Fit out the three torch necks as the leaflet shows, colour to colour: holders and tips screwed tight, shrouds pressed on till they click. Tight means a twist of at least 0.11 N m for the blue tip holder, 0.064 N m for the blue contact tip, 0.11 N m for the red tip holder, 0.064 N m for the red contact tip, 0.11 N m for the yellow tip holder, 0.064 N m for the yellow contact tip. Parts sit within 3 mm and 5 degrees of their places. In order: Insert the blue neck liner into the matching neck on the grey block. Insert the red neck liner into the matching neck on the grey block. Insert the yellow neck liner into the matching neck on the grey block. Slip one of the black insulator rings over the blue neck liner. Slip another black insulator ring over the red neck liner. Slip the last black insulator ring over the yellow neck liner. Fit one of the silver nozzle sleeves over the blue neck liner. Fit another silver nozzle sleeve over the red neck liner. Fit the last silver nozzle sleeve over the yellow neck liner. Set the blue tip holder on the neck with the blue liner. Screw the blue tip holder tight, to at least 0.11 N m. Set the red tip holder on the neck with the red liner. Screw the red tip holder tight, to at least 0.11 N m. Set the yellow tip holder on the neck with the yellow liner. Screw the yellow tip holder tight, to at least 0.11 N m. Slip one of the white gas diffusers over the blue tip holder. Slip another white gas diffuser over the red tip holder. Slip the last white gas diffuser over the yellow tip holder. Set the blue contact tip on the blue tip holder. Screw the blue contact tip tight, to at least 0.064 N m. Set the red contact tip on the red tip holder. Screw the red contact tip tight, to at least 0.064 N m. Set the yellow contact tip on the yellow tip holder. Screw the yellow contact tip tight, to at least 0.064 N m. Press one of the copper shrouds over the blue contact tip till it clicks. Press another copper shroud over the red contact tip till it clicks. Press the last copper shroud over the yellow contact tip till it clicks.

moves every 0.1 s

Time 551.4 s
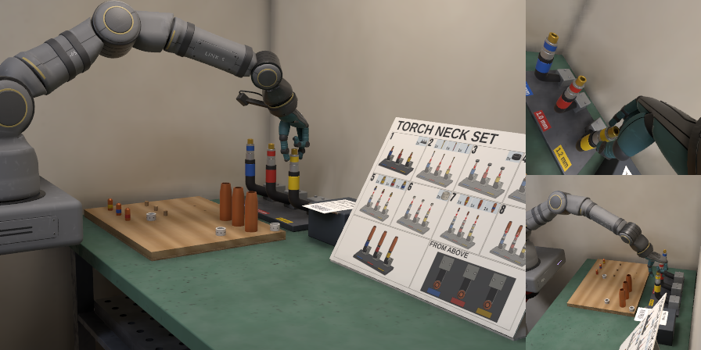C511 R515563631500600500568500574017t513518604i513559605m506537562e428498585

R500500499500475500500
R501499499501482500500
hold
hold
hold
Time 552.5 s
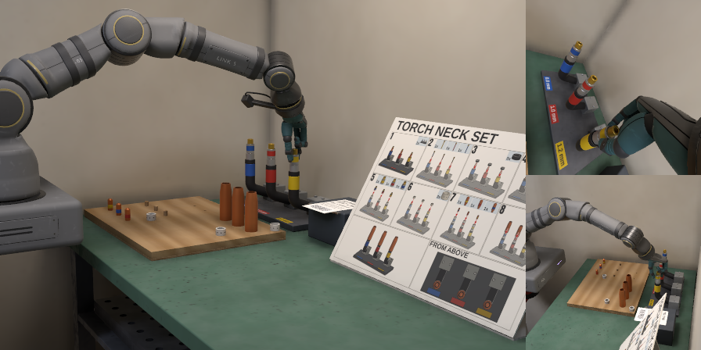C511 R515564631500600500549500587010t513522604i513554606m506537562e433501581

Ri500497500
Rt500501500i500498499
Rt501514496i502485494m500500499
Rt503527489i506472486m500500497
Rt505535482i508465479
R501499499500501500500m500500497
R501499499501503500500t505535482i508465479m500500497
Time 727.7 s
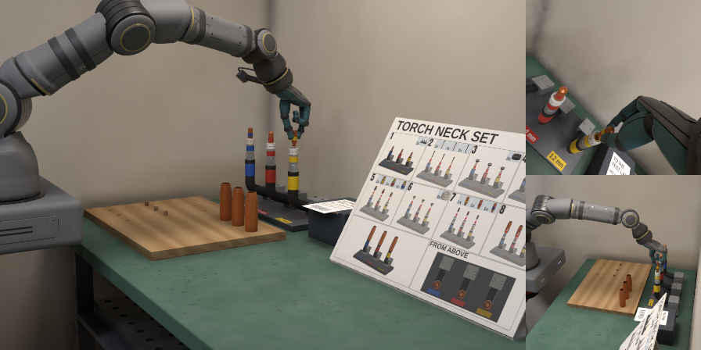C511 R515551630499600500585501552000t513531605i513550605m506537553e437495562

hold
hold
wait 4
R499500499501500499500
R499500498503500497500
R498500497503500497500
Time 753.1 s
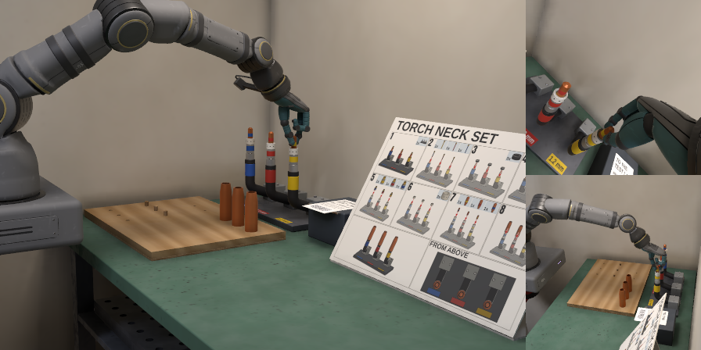C511 R515555630503600503585496552000t509531605i517549606m506538558e437494560

Ri498489495
Rt507513495
Rt503499500i500502500
Rt501496499i499505500
Rt501496500
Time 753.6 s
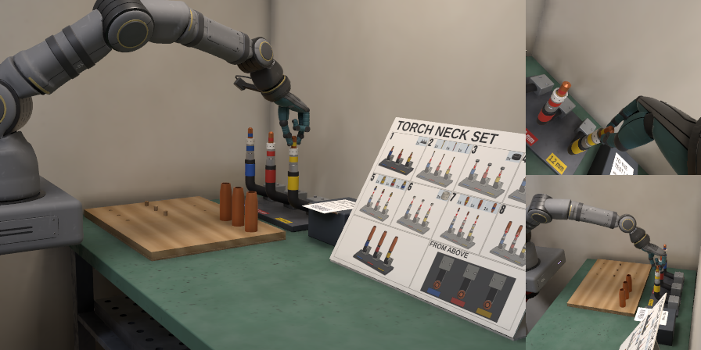C511 R515555630503600503585496552003t513529605i513551605m506538558e437494560

R500500500t498497500i503503500
Rt493500500i507500500
Rt490503500i510497500
Rt490505500i508495500
Rt497507499i503493499
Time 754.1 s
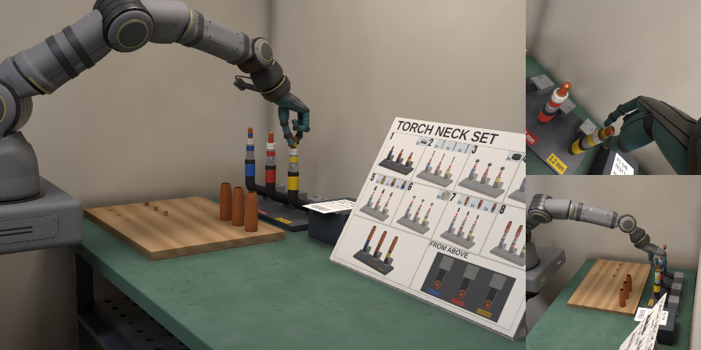C511 R515555630503600503585496552005t506528605i521552605m506538558e437494560

Rt505510499i498490498
Rt510512498i495488497
Rt511507499i496492498
Ri496493497
Rt509507498
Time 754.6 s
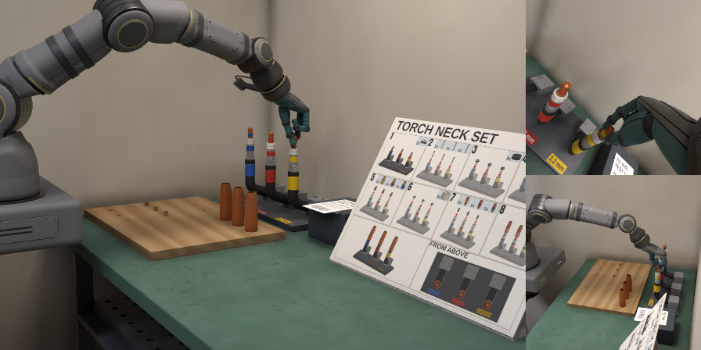C511 R515555630503600503585496552000t507533605i520547606m506538558e437494560

Rt509508497i496492496
Rt509510496i497491496
Ri497490496
Rt508512496
Ri498489496
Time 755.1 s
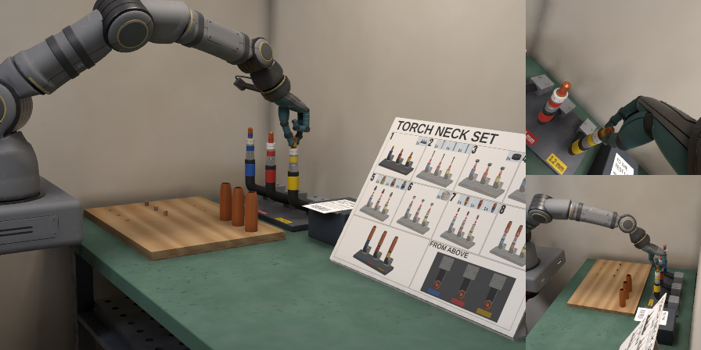C511 R515555630503600503585496552000t510531605i516549605m506538558e437494560

hold
Rt503500500i498501500
Rt503497500i499503500
Rt502495499i500505499
Rt499497499i501503499
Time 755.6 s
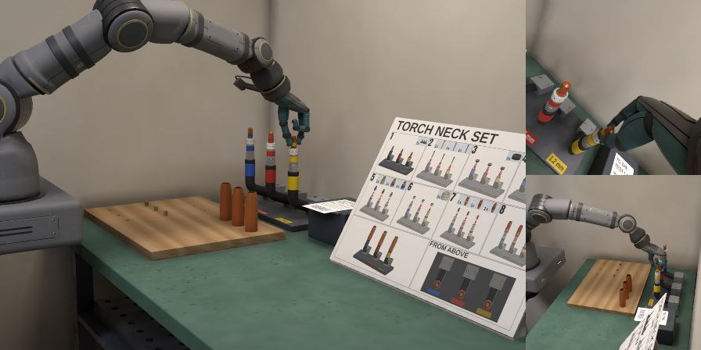C511 R515555630503600503585496552004t513529605i513552606m506538558e437494560

Rt494499500i505502500
Rt490502500i509498500
Rt490505500i510496500
Rt495506500i506494500
Rt502509499i500492499
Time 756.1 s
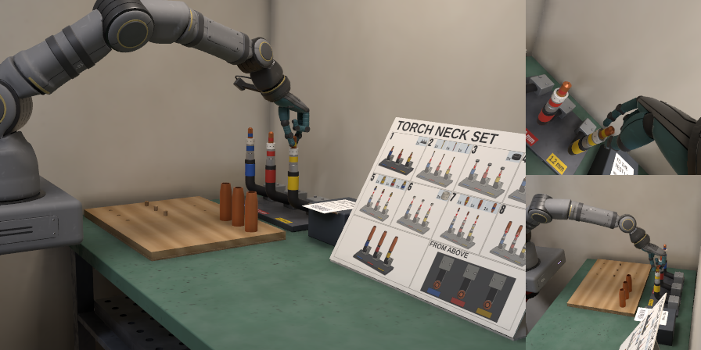C511 R515555630503600503585496552002t503530605i523551605m506538558e437494560

Rt508511498i495488497
Rt510512497i494488496
Rt510507499i496492498
hold
Rt510507498i497492497
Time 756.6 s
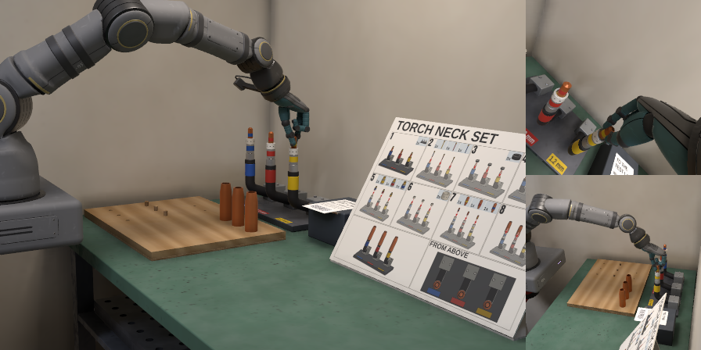C511 R515555630503600504585496552000t507533605i520547606m506538558e437494560

Rt509509497i496491496
Rt509510496
Ri497490495
Rt508512495
hold
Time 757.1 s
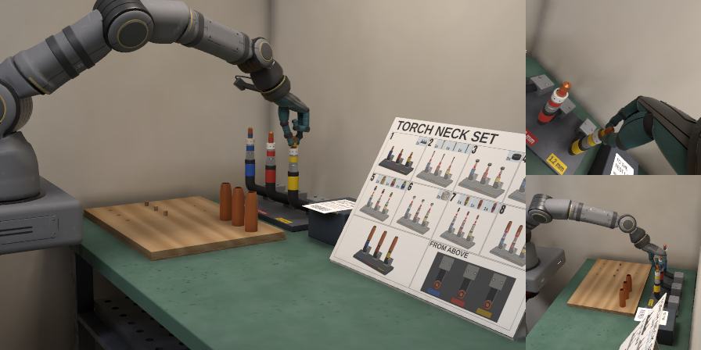C511 R515555630503600503585496552000t511531605i515549605m506538558e437494560

hold
Rt503498500i499502500
Rt502495500i498505500
Rt500496500i499505500
Rt496498500i503503500
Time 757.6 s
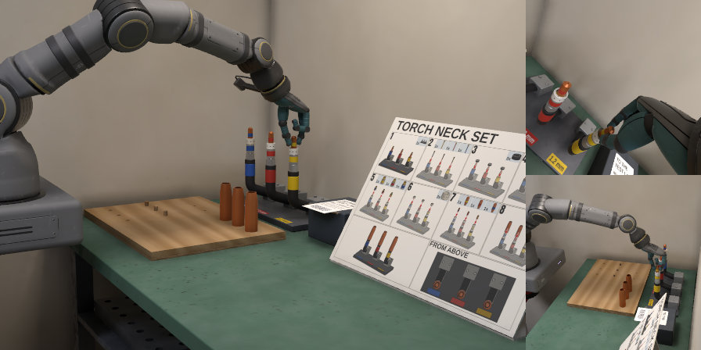C511 R515555630503600503585496552005t514528605i513552605m506538558e437494560

Rt492501500i508499500
Rt490504500i510496500
Rt492506500i507494500
Rt499507499i502493499
R500500500t506510499i497490498
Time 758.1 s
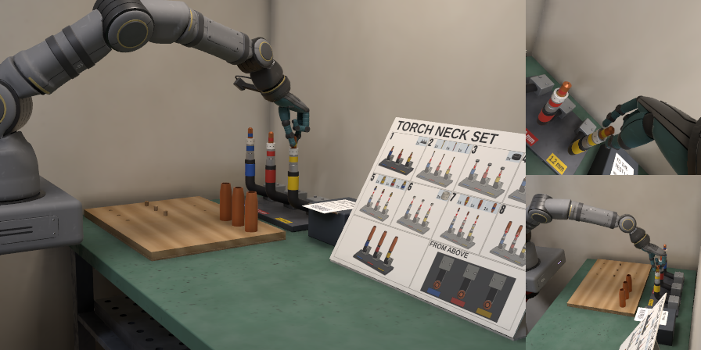C511 R515555630503600503585496552000t503531605i523549605m506538558e437494560

Rt510512498i495488496
Rt510507499i495492497
hold
Rt510507498
hold
